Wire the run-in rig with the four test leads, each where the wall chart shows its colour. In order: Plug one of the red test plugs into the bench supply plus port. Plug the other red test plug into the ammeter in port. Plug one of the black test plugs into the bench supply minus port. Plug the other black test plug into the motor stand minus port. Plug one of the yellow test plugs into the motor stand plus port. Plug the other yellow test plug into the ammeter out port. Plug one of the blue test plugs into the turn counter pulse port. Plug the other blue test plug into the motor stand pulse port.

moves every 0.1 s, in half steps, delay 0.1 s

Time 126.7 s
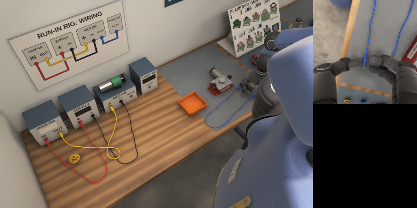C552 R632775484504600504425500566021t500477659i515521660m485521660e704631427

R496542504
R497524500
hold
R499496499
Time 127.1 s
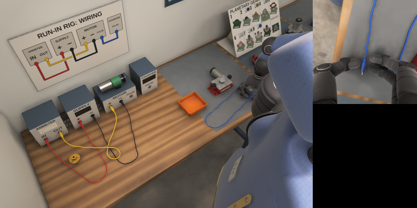C552 R632783485504600504425500566021t500477659i515521660m485521660e703636430

Rt500505500i500496500m500496500
Rt500506500i500495500
Ri500495500m500495500
Rt500504500i500495500m500495500
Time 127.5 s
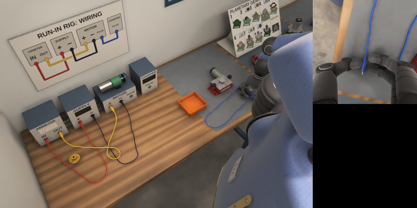C552 R632783485504600504425500566013t500482659i515517660m485518660e703636429

Rt500503500i500495500m500495500
Rt500503500i500495500m500495500
Rt500499500i500495500m500495500
Rt500503498i500497499m500498499
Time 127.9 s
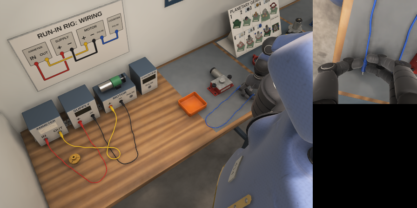C552 R632783485504600504425500566005t500485659i515512660m485513660e703636429

Rt500510494i500492496m500492496
Rt500517489i500488492m500488492
Rt500517490i500487492m500487493
Ri500487492m500486492
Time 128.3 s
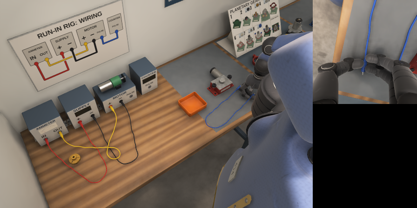C552 R632783485504600504425500566002t500486658i515511660m485512660e703636429

Rt500517489i500486492
Rm500485492
hold
R499494499
R499474499
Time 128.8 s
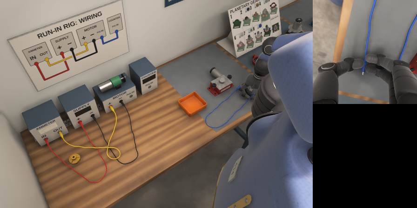C552 R632783485504600504425500566002t500486658i515510660m485512660e703636429

R497450497501500501500
R493420493501498501500e510468485
R483402491500494500500e506462489
R458400483499488499500e497462503
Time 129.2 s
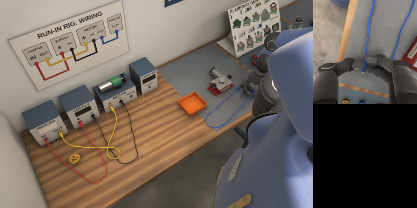C552 R631772485503600505424499565002t500486659i515510659m485511660e705631426

R430414471499484499500
R404442462500476500500
R390466457500472500500e460496565
R384486454499470499500e450512580
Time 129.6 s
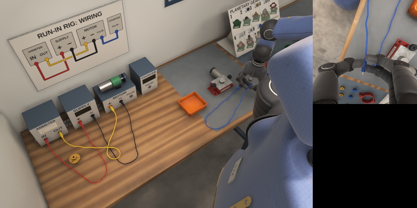C552 R618754480503600506417499555002t500486659i515510659m485512660e702623429

R383492452499470499500e437514590
R386492450499470501500e433514586
R389490450500470500500e426516587
R390492448500472500500e413522591
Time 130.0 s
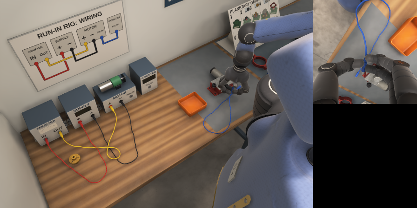C552 R593752470501600506406499535002t500486659i515510659m485512660e689625448

R387494448500472500500e403524593
R389494447500470500500e393522591
R392494444497470500500e386522587
R394494444497472500500e379520580
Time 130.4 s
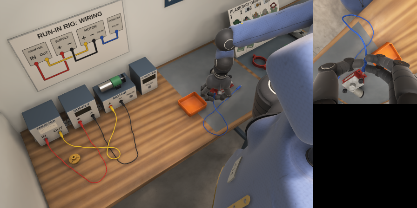C552 R568751459500600507401499513002t500486659i515510659m485512660e667630469

R397496444500472500500e371518574
R399496445500472500500e368520565
R397494447499470501500
R393500465499466501500
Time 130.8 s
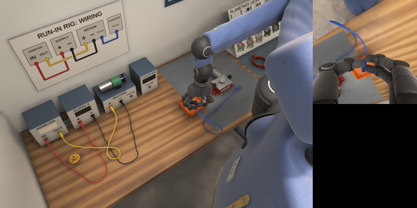C552 R545751447499600506400500492002t500486659i515510659m485512660e637634486

R388504489500462500500
R399510529501462501500
R416514566500464503500
R436516594500466503500
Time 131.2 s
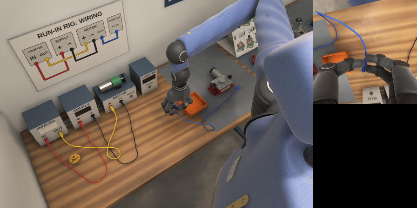C552 R521753446498600506406500465002t500486659i515510659m485512660e610638495

R450516606501470501500
R457524601501476501500
R460534590501480501500
R464544575503488503500
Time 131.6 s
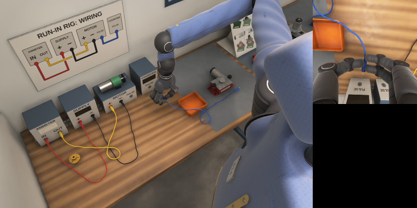C552 R508758467497600504417500445002t500486659i515510659m485512660e607638495

R470552561503494503500e476506504
R476554552
R476546549
R478532541
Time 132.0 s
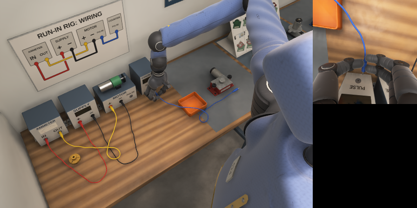C552 R500769482496600504421499439002t500486659i515510659m485512660e601640496

R481514535
R489502523
hold
hold
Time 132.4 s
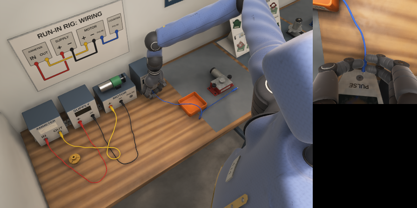C552 R496774489496600504421499439002t500486659i515510659m485512660e596641497

hold
hold
hold
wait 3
R504496496
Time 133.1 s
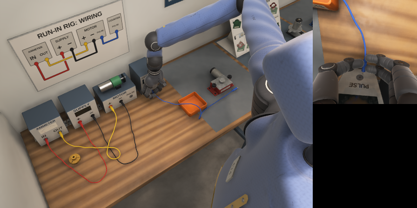C552 R496774490496600505421499439002t500486659i515510659m485512660e596641497

hold
R503496497
hold
hold
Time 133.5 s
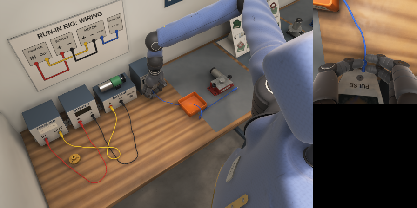C552 R496774489496600505421499439002t500486659i515510659m485512660e597641497

hold
R501496501
R501496504500502497500
R501498507
R500498508499502499500
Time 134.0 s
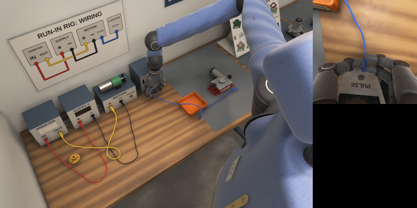C552 R496774490497600504420500440002t500486659i515510659m485512660e596641497

R500498508499502499500
R500496506
R499496504
R496496504
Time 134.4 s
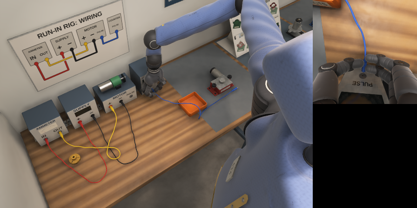C552 R496774492498600504419500441002t500486659i515510659m485512660e596641497

R494496506
R496496507
R496496507
R494496508
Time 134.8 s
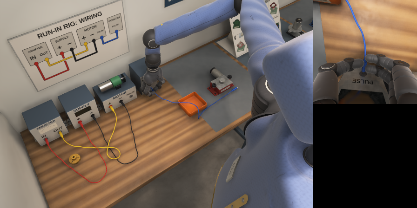C552 R495774494498600503419500441002t500486659i515510659m485512660e594642497

R493496510
R493496510
R493496513
R491496514
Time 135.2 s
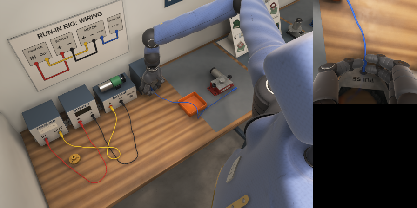C552 R494774495498600503420500441002t500486659i515510659m485512660e594642497

R489496517
R489496514
R487496518
R486496523
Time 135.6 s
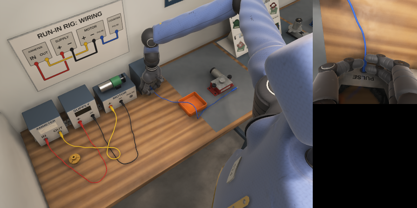C552 R493774496498600503420500440002t500486659i515510659m485512660e593642497

R483496525
R483498525
R501498499500500500500
R500498497
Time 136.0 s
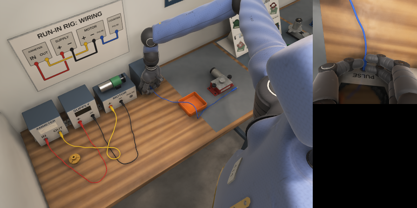C552 R493774497498600504420500440002t500486659i515511660m485512660e592642497

hold
hold
hold
R497496500500500500500
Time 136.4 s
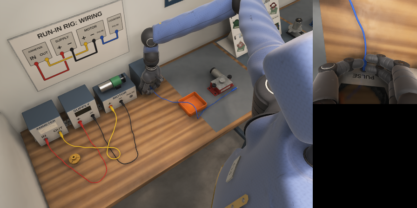C552 R493774497498600504420500440002t500486659i515510660m485512660e593642497

hold
R500496497
R503496494
hold
R501496493500500500500
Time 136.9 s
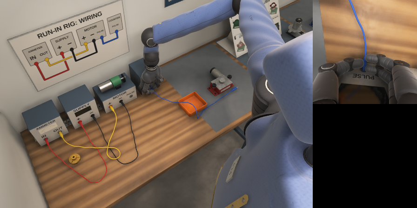C552 R493774497498600504420500440002t500486659i515510660m485512660e593642497

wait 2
R503496492t500518488i500486492
Rt500512491i500491494m500490494
Rt500501497i500502498m500501498
R504496490t500493499i500509500m500508500
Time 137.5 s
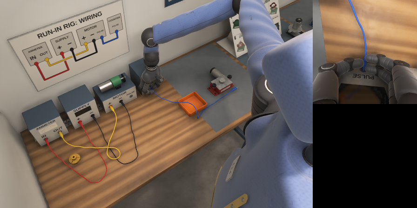C552 R493774497498600504419500441002t500486659i515510660m485512660e593642497

R504494490t500492500i500510501m500509500
R504488493t500495501i500506501m500505501
R507472490t500497500i500504500m500504500
R511454483501500501500t500497500i500503500m500503500
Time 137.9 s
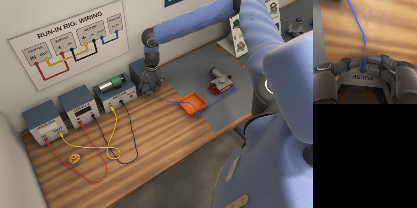C552 R493773496498600504420500440017t500479658i515519660m485519660e594642497

R523438463503498503500t500489502i500511500m500511500
R539430445503494503500t500497500i500503500m500503500
R558434434504490504500t500491501i500509500m500509500
R577444436504488504500t500498499i500502500m500502500
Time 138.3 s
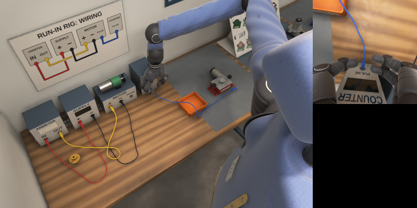C552 R498761489496600506421500439031t500472659i515526660m485526660e603639496

R598466463503488503500t500491502i500510503m500510503
R610484490501488501500t500490508i500516515m500516515
R616496507499488499500t500486515i500512514m500512514e623484460
R619498515499490499500e623484454
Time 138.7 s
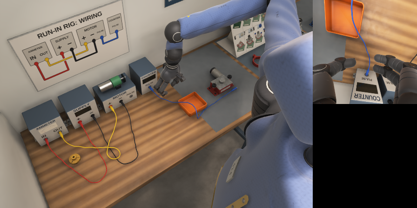C552 R518753481492599508427500432050t500464662i515536666m485536666e626635491

R616496515500490500500t500495507i500503504m500503504e623486446
R617496514500488500500t500498503e618484440
R617498514500488500500t500500501e612480434
R619498515500490500500e605478430
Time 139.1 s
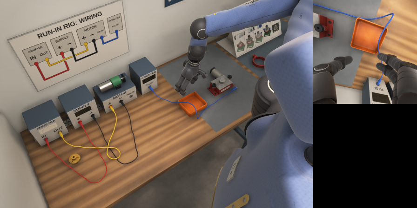C552 R544754484492599507433500426069t500454675i515545676m485545676e652632479

R617498516500490500500t500501499e601478426
R617498516500488500500t500499500e597478422
R614498516500488500500t500499500e588478421
R617498516501490499500e581480420
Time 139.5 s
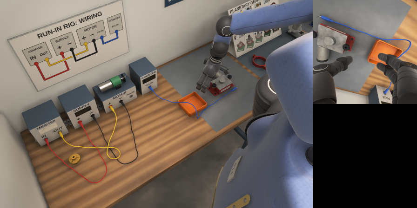C552 R570754488491599506440499420069t500454675i515546676m485546677e675626462

R613498515501490499500e573480423
R610506515500490500500e557484430
R592528513500492500500e539494451
R569550510501494499500e520512475
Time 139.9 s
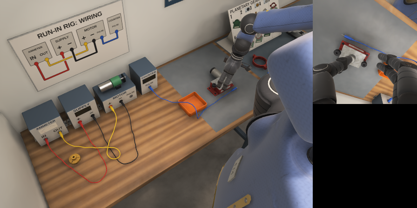C552 R595754492490599505446500416070t500453675i515546677m485546677e692621445

R537552506501496499500
R513544502
R499522499
hold
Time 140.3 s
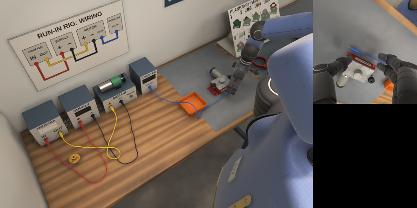C552 R606765493491599505449500414070t500453675i515546677m485546677e694623442

hold
hold
hold
hold
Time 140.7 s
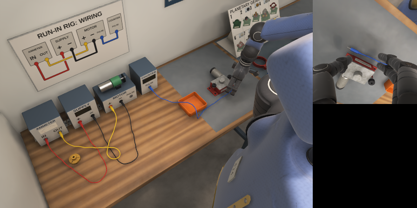C552 R606766493491599506449500414070t500453675i515546677m485546677e694623442

hold
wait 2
R494498500
hold
hold
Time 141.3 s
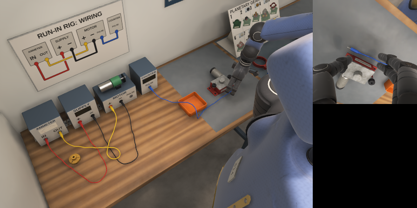C552 R605766493491599506449500414070t500453675i515546677m485546677e694624442

R497498497
hold
R499498499
R507504504497500503500
R514510509
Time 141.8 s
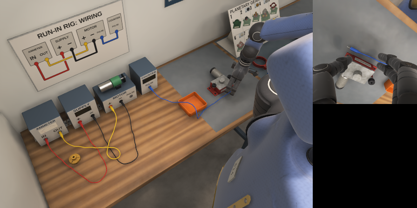C552 R605766493491599506449500414070t500453675i515546677m485546677e694624442

R510520507499500501500e497514506
R503528503497498500500e493518513
R499528501491498503500e487520518
R496524501489498506500
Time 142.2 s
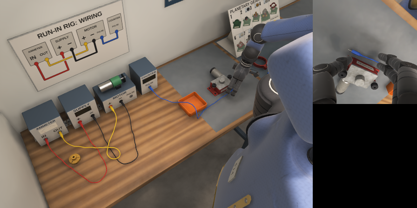C552 R607771495489599503450497414070t500453675i515546677m485546677e693626443

R497518500493500504500
R499512499
R501508493
R502504487
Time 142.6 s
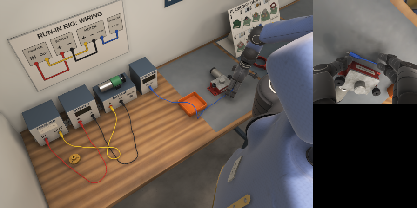C552 R607776495486599498450491414070t500453675i515546677m485546677e692628445

R504502482
R509502475
R513500468
R514500461e516506479
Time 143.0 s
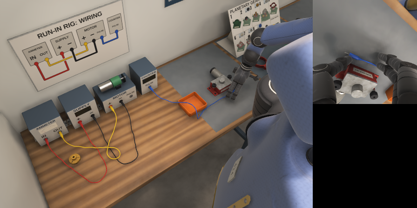C552 R608776492487599498450492414071t500453675i515546677m485546677e693627443

R517500458
R517500458
R517500458
R514496461t500504494i500496494m500496494
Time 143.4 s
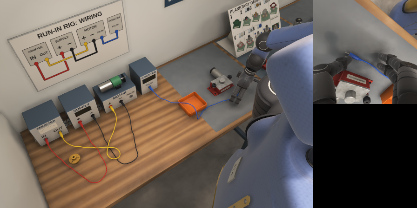C552 R612776484487599499450492414071t500453675i515546677m485546677e697626438

R507476476501504499500t500507499i500495499m500495499e514490480
R499456493506510497500t500515497i500489498m500489498e511486480
R497464497504518496500t500521494i500484496m500484496e506494489
R499484499501528496500t500497497i500501495m500501495
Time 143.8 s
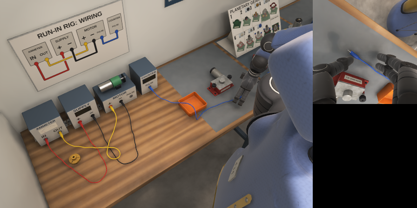C552 R614772479488599501447494415057t500461673i515540674m485540674e701623432

R497490503500532497500t500493497i500507500m500507500
R497496503500534497500t500497499i500502500m500502500
R497496500501532499500t500495499i500501495m500501495e500512503
R497496500500532500500t500498495i500499493m500499493
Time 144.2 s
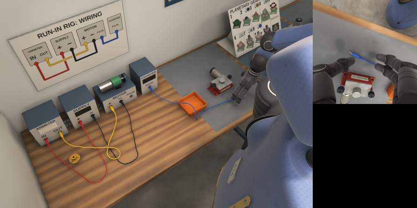C552 R614770480491599504429497429053t500463668i515538671m485538672e701624431

R500498500499532499500i500501494m500501494e499512504
R500500500499532499500t500503499i500499500m500499500
R499496501499532499500t500510499i500493499m500493499
R499496501499534499500t500501498i500498496m500498496e497514506
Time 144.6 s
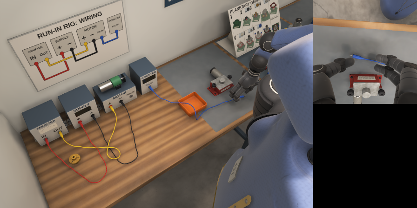C552 R614769480492599506414497449052t500462664i515536665m485536665e702626430

R497498500500534500500t500501497i500500499m500500499
R499498501500532500500t500504497i500497498m500497498
R500496500499532499500t500500497i500499498m500499498
R499498501499532499500t500502500i500497498m500497498e494512511
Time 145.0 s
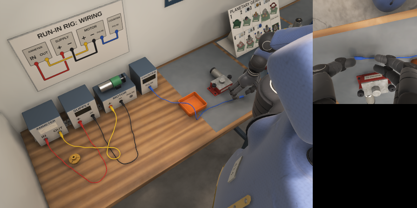C552 R614769480494600508404496472044t500467661i515533663m485533663e702627430

R497498503499532499500t500497499i500501498m500501498
R499498501499532499500t500500499i500499499m500499499
R499498501499532499500e494514506
R497496500500532500500
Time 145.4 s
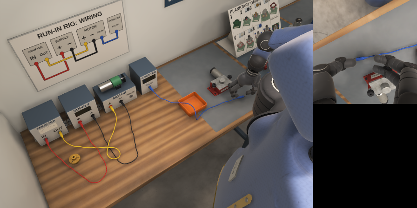C552 R615769481497600508400497497042t500467659i515531660m485531660e701629432

R497496500500532500500
R499496501499532499500t500501500e494510508
R499500501499532499500t500503499i500498499m500498499
R499498501500532500500t500503500i500498500m500498500
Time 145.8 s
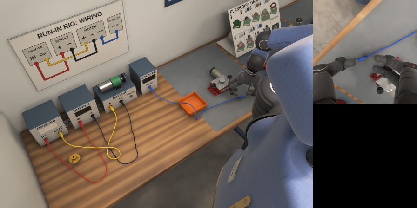C552 R615769481499600508402497522040t500468659i515530660m485530660e701631432

R499498501500532500500t500504499i500497499m500497499
R499496501499532499500t500502500i500497500m500497500e494512511
R499496501499532499500t500502499
R499498501500532500500t500507497i500494498m500494498
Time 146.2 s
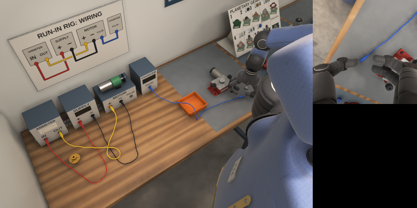C552 R615769482501600508411497545034t500471658i515528659m485528659e701632433

R499500501499532501500t500501500i500499500m500499500
R499498501497532500500t500503499i500496499m500496499e497514508
R499496501499532499500t500498501i500500501m500500501
R499496501500532500500t500503499i500496499m500496499
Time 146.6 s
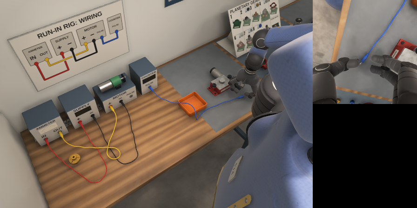C552 R615769483502600506425498566027t500475657i515524659m485524659e700634434

R499498501500532500500t500500501i500500501m500500501
R499498501500532500500t500504500i500497500m500497500e497512506
R499496501500532500500t500500501i500500501m500500501
R500496503500532500500t500504499i500497499m500497499
